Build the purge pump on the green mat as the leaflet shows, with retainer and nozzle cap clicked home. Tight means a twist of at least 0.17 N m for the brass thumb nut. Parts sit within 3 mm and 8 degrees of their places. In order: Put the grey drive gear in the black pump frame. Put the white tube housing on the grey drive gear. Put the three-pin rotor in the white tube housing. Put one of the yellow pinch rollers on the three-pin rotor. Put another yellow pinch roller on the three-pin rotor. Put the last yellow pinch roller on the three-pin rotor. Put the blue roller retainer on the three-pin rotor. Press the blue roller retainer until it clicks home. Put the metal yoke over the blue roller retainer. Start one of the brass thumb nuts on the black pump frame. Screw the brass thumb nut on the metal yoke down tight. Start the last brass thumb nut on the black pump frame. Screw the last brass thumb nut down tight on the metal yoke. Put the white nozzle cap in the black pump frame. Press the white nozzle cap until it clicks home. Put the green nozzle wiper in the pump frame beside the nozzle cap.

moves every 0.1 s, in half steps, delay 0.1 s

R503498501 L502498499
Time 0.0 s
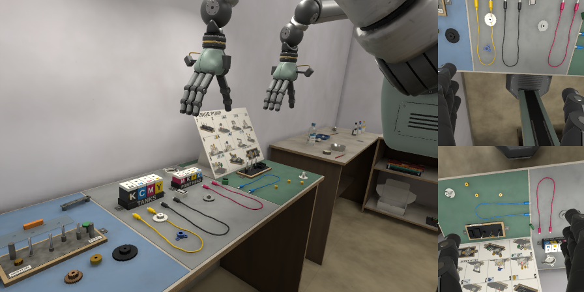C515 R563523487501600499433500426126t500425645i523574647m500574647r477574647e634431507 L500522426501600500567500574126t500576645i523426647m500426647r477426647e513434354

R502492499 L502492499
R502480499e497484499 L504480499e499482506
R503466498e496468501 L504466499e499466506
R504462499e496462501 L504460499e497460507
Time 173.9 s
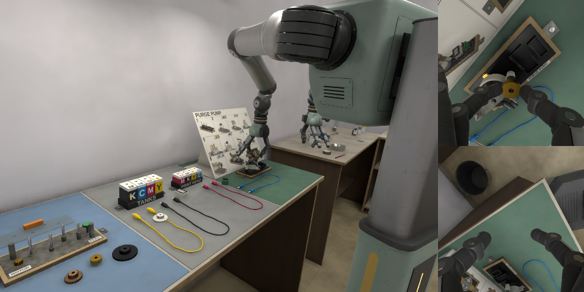C515 R619572556500600500534500406050t500465645i523603629m500533647r477601631e683464542 L554586541501600500600499499020t500520645i523413642m500482647r477412641e522473485

L500498497500484500500t500498499i500499500m500502499r500499500
L500498497501450498500t500501500m500499500
L498498496501414498500i500501500
L498500496498396499500t500501500r500500501
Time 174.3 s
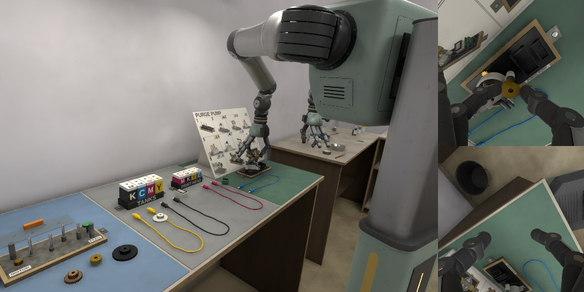C515 R619572556500600500534500406050t500465645i523603629m500533647r477601631e683464542 L554586541501600501598499517022t500520645i523413641m500481647r477413641e521474485

L500500497498394499500t500501500m500499500
L500500497498394499500t500503500i500496497m500497500r500499500
L501498496498396499500t500504500
L501498496498394499500t500502500i500493496r500497498
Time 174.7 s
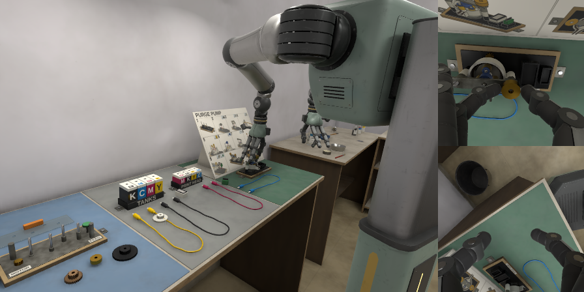C515 R619572556500600500534500406050t500465645i523603629m500533647r477601631e683464542 L554586541501600500549499587026t500523645i523418644m500479647r477413641e518483484

L500498497500394500500i500487492r500492494e503520500
L500500497500396500500i500484489r500491494e504508498
L500498497500396497500r500490492e503504502
L498498496500394497500i500494495r500493494e502504501
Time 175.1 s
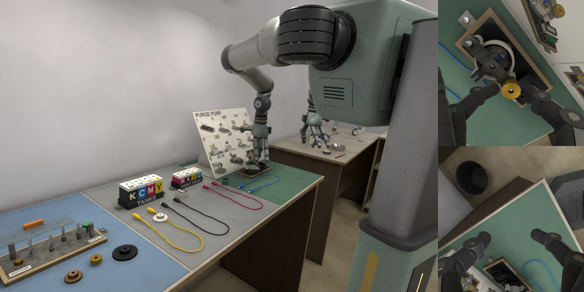C515 R619571556500600500534500406050t500465645i523603629m500533647r477601631e683464542 L554586541501600501471500596029t500524645i523406637m500478647r477404635e517486483

L498498496498394499500i500496497e506502502
L501498496498396499500i500493494e509498505
L501498496498394499500r500496496e508502503
L500498497498394499500i500496496e504502498
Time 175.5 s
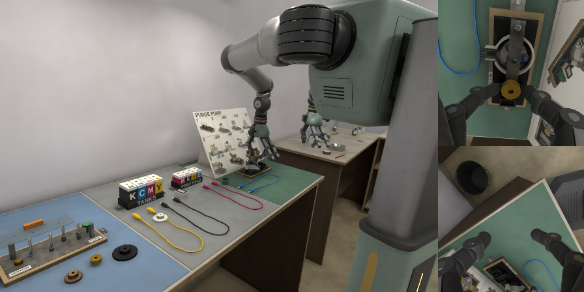C515 R619571556500600500534500406050t500465645i523603629m500533647r477601631e683464542 L554586541501600500416501555029t500524645i523402634m500478647r477402633e518486483

L500498497501402498500i500498498e503502502
L500498497500438500500r500493494
L498498496
Lr500496496
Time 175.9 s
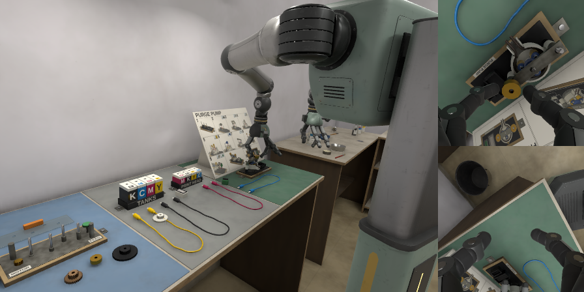C515 R619571556500600500534500406050t500465645i523603629m500533647r477601631e683464542 L554586541501600500400501491029t500524645i523398629m500478647r477401633e518486483

hold
Lt500498500m500502500
L500500497501502498500t500495500m500505500
L498504499501506498500t500495500m500505500
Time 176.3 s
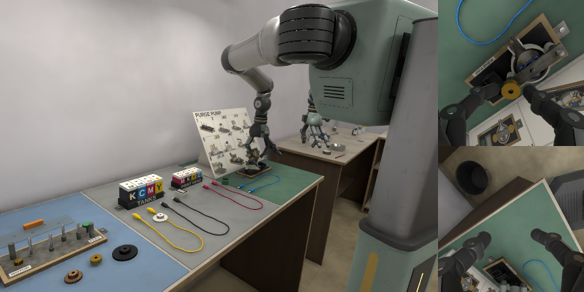C515 R619572556500600500534500406050t500465645i523603629m500533647r477601631e683464542 L554586541501600500400501491027t500523645i523397629m500479647r477401633e517486483

L498502499500508500500t500495500m500506500
L500500497500506500500t500496499m500507498
L500500497502506501500t500486494i500505504m500522490r500498499
L498500496502510501500t500477489i500506505m500534481r500502501
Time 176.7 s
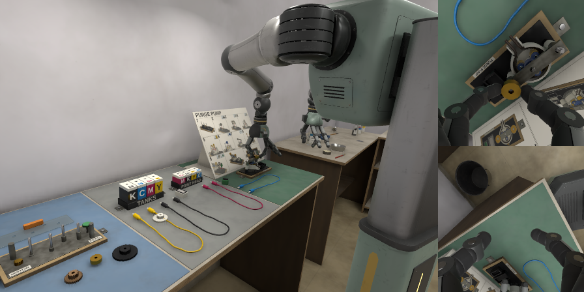C515 R619571556500600500534500406050t500465645i523603629m500533647r477601631e683464542 L554587541501600500400501495021t500520645i523397629m500482647r477402633e518486483

L498498496500514500500t500474487i500506505m500537478r500505504
L498498496500518500500t500474487i500506505m500538478r500506505
L500496497500524500500i500506505r500507505
L500496497500530500500t500475488i500507505
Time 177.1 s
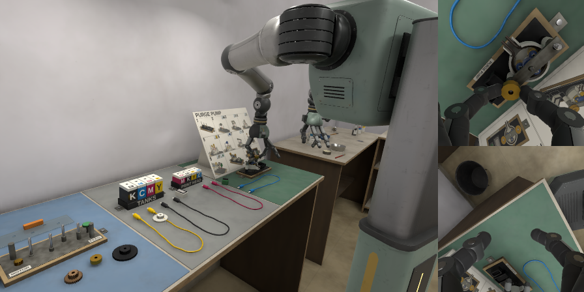C515 R619572556500600500534500406050t500465645i523603629m500533647r477601631e683464542 L554587541501600500400501505018t500518644i523404635m500483646r477405636e518486483

L500496497502534501500i500507504r500504503
L500496497502534501500i500505503r500505503
L500496497502534501500i500506503
L498496496500534500500i500507504r500502501
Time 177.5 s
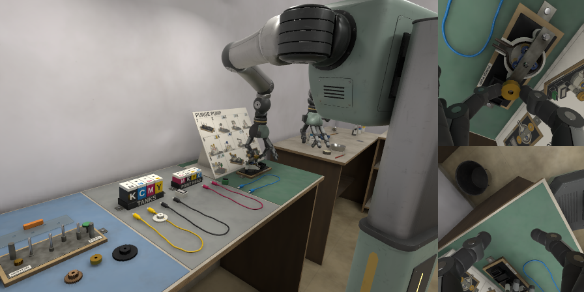C515 R619571556500600500534500406050t500465645i523603629m500533647r477601631e683464542 L554587541501600500404501528018t500518644i523412640m500483646r477411640e518484484

L498496496500534500500r500502501
L500496497502532501500i500505502r500503501
L500496497502520501500
Li500503501r500503501
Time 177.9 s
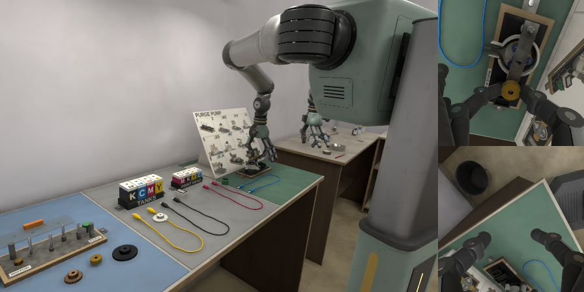C515 R619572556500600500534500406050t500465645i523603629m500533647r477601631e683464542 L554587541501600500414501551018t500518644i523419644m500483646r477416642e518482484

Lr500504502
hold
Lt500481492m500530485
Lt500493498m500511497r500499499
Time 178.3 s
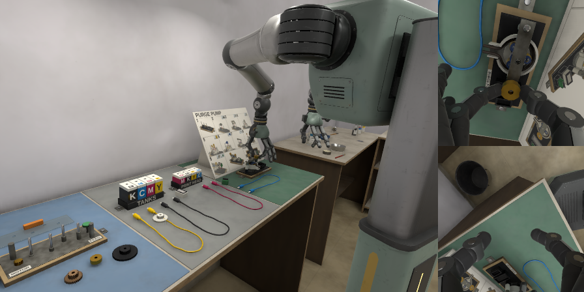C515 R619571556500600500534500406050t500465645i523603629m500533647r477601631e683464542 L554587541501600501415501553018t500518644i523422645m500483646r477420644e519482484

Lt500501500i500499500m500500501r500498499
L498496496m500499500
L498496496t500501499
Lm500500499
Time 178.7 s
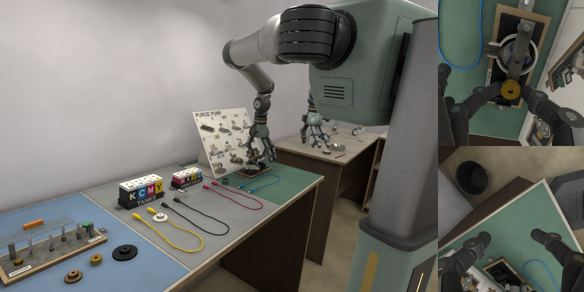C515 R619572556500600500534500406050t500465645i523603629m500533647r477601631e683464542 L554586541501600501415501553023t500521644i523421645m500480647r477419644e518482484

L498494496t500502500i500501500m500499499
L498478496t500507500i500493496m500494499r500493496e502484504
L496462489i500486492m500494499r500486492e491472498
L482454468t500504500i500486492r500485491e464466485
L463456444500498500500i500487491m500498500r500488491
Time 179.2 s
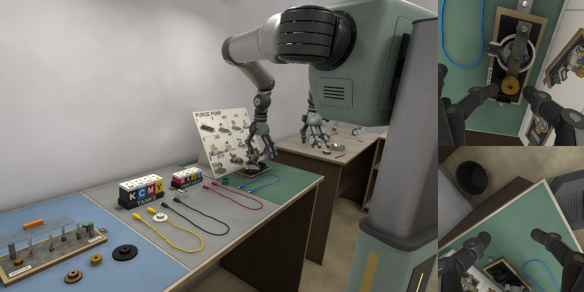C515 R619571556500600500534500406050t500465645i523603629m500533647r477601631e683464542 L554581540501600501415501553033t500526644i523412640m500475646r477409638e514476482

L445472420i500489492m500500501
L436488406498498499500t500501501i500492493r500496497
L434500399497496500500i500495496
L433500400
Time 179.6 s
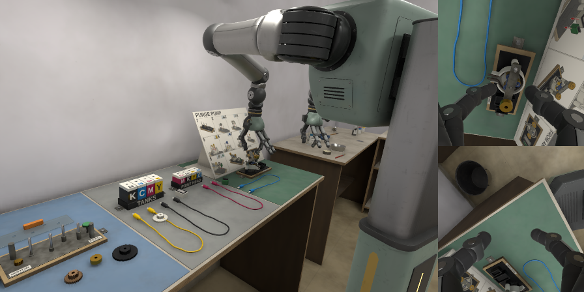C515 R619571556500600500534500406050t500465645i523603629m500533647r477601631e683465542 L541576522501600501415500552035t500527645i523399631m500474647r477403634e494473470

L434500402500496500500i500497497r500496496e426492428
L434500402i500498498r500496496
L434498399498498499500
L431498399497496500500i500498498r500498498
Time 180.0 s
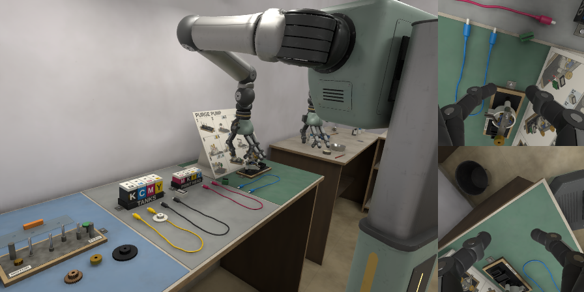C515 R619572556500600500534500406050t500465645i523603629m500533647r477601631e683465542 L529576504501600501413500550036t500528645i523399631m500474647r477402633e482471457

L433500400
L434500402500498500500i500497497e451494399
L436498403500496500500r500495495
L434500402
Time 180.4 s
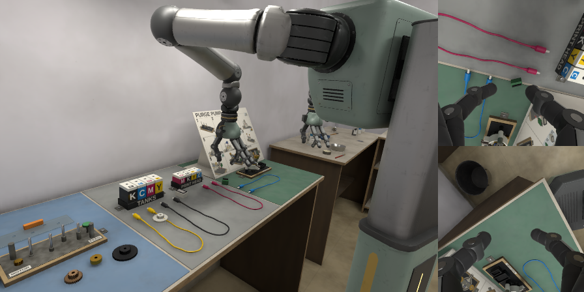C515 R619571556500600500534500406050t500465645i523603629m500533647r477601631e683465542 L514576482501600501412500548036t500528645i523399631m500474647r477403634e469471435

L434502402497498500500
L433498403500498500500
L433498400500496500500
L434498402
